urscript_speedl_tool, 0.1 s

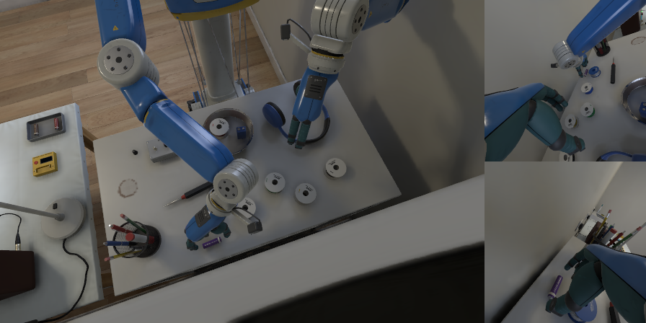R -93 669 38, 10 96 -26, -93 0 -37, 46, tips 15 5 125, 15 88 125, 7 44 74. L 113 517 278, 0 100 0, 25 0 97, 69, tips 15 -5 125, 21 -89 125, 4 -89 125. Base. Camera 708, -2 94 35, 100 2 0

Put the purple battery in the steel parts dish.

speedl(in_tool([-0.004, -0.010, 0.070, 0.00, 0.00, 0.00]), a=5) # right
rq_move(134) # right
set_thumb([0.000, 0.000, 0.000]) # right
set_index([0.000, 0.000, 0.000]) # right
set_middle([0.000, 0.000, 0.000]) # right
speedl(in_tool([0.000, 0.000, 0.000, 0.00, 0.00, 0.00]), a=5) # left
rq_move(71) # left
set_thumb([0.000, 0.000, 0.000]) # left
set_index([0.000, 0.000, 0.000]) # left
set_middle([0.000, 0.000, 0.000]) # left
set_base([0.000, 0.000, 0.00])
